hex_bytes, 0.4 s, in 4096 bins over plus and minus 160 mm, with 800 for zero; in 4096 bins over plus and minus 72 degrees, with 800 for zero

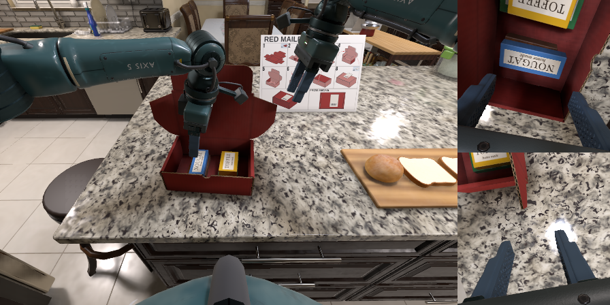R 166 213 462, -21 98 -1, 0 1 100, 47. L -79 306 388, -17 98 6, -8 5 -100, 81. Base. Head 0 42. Camera 1351, 0 67 74, 100 0 0

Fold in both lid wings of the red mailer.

8FC7E382E7F380284293C44675F5247DE9517F88C4800800800800800
